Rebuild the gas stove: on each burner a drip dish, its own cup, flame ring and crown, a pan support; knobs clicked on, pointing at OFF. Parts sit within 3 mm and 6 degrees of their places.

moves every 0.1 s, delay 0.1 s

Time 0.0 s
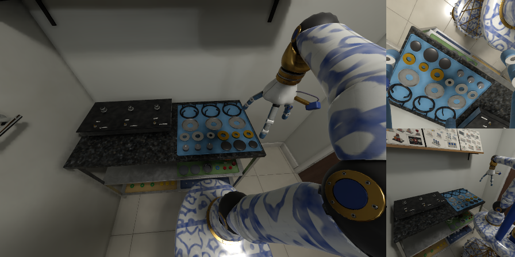C549 R562582336499600500401499486142t500418647i571541647m429541647e543531257

hold
B503504499
B510513497
B519524494
B526534491
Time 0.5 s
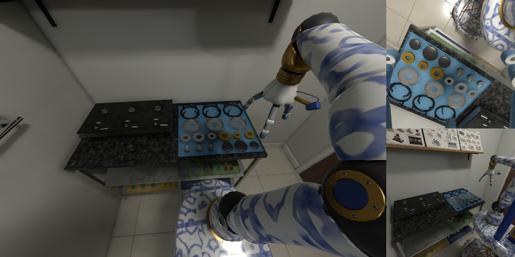C549 R562582336499600500401499486142t500418647i571541647m429541647e543531258

B532541489
B535544489
B535544489
B531541490
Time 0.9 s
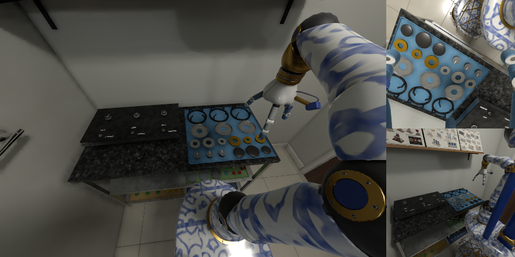C549 R562582336499600500401499486142t500418647i571541647m429541647e544531257

B525533492
B518522494
B509511497
hold
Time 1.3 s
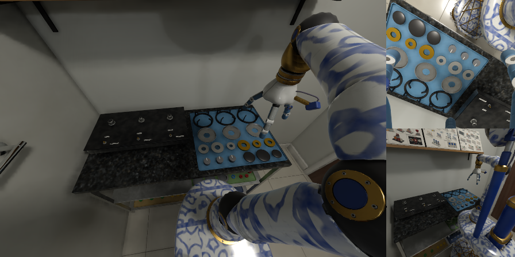C550 R562582336499600500401499486142t500418647i571541647m429541647e544531257

hold
hold
hold
hold
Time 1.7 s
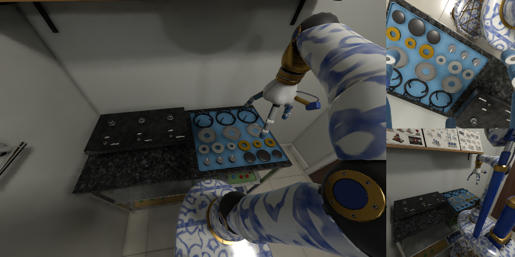C549 R562582336499600500401499486142t500418647i571541647m429541647e544531257

hold
hold
hold
hold
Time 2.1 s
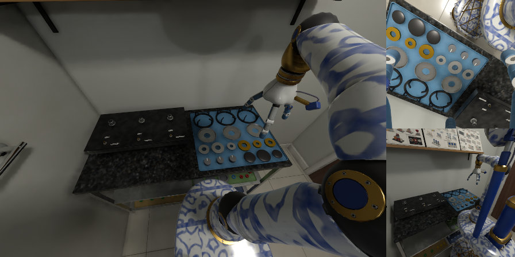C549 R562582336499600500401499486142t500418647i571541647m429541647e543531257

R500501500e500494499
Re501488498
Re501484498
Re501483498
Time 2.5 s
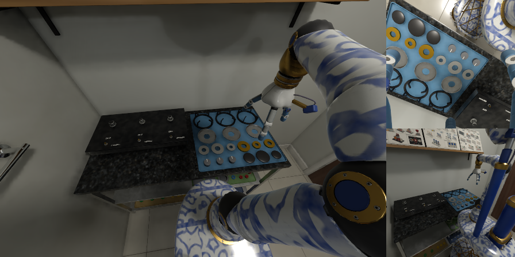C549 R562587336499600500401499486142t500418647i571541647m429541647e544531257

Re501483498
R500499500e501483499
Re500486499
Re500490500
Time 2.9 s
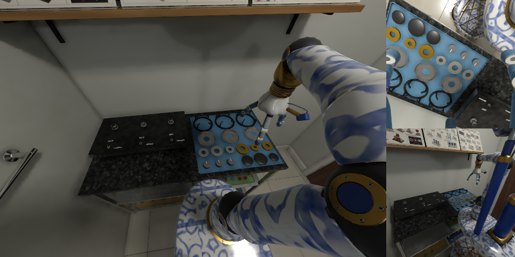C549 R562594336499600500401499486142t500418647i571541647m429541647e544531256

hold
hold
hold
hold
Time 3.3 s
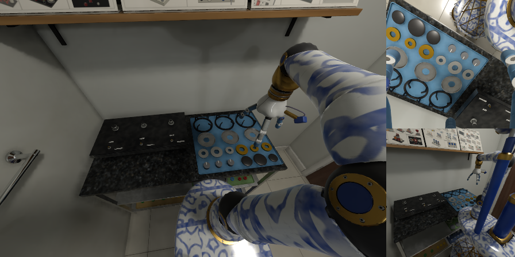C549 R562595336499600500401499486142t500418647i571541647m429541647e544531256

hold
Rt500498499i502501499m498501499
Rt500491495i508505495m492505495
Rt500482488i517510489m483510489
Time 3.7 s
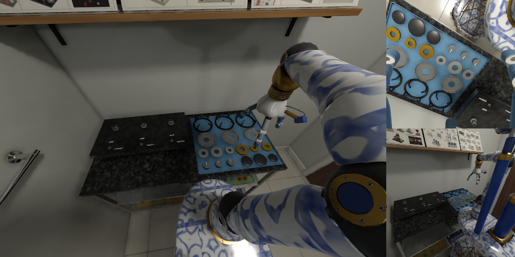C549 R562595336499600500401499486142t500415645i573542646m427542646e544531256

Rt500477483i521512484m479512484
Rt500481485i518510486m482510486
hold
hold
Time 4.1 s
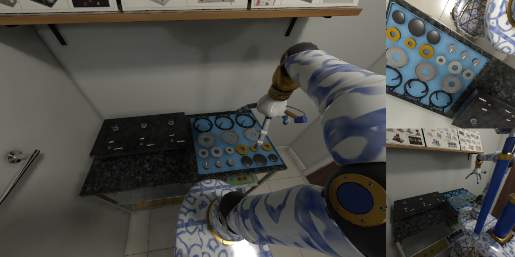C549 R562595336499600500401499486142t500392628i594554630m406554630e544531256

Rt500499499
hold
R500499501
R501499505500503499500
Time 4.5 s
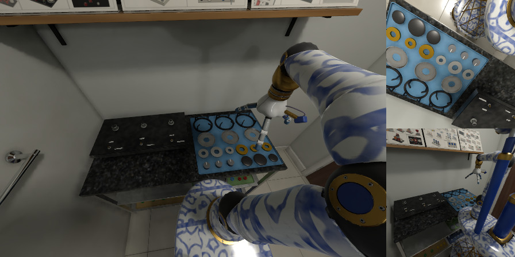C549 R562595336499600500401499486142t500391627i595555629m405555629e544531256

R503499512501507497500
R506499521501512495500e486495521
R509501530501516493500e481495533
R512506538501520492500e483498542
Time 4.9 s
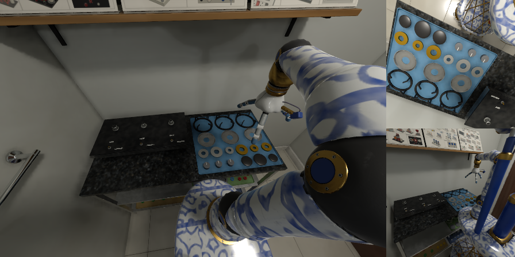C549 R565595345506600500400506503142t500391627i595555629m405555629e538530266

R516512545502523492500e487502549
R521520550503525493500e492506556
R526531552503527494500e501512561
R530541553503528496500e510519563
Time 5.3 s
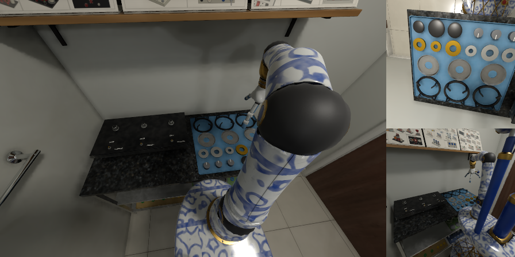C549 R574604366516599498409515539142t500391627i595555629m405555629e535533291

R534551550504528499500e521525560
R537559544505528501500e529530554
R538563536506528503500e535533545
R536563528506527504500e539535536
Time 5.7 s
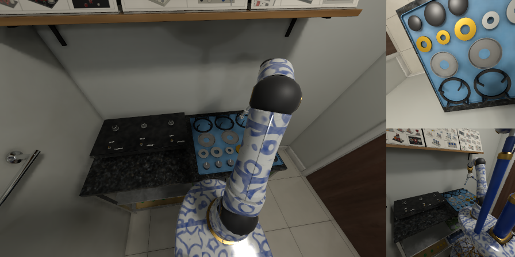C549 R589629385512599495434512574142t500391627i595555629m405555629e547546316

R533559521505525505500e539534527
R529552515505522506500e536531519
R523542509505518506500e530525511
R517531505504514504500e523518505
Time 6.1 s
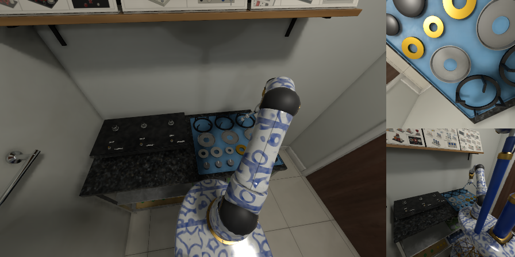C549 R601652392502600497462503592142t500391627i595555629m405555629e562561326

R510519503503509502500
R504508502
R501501500
hold
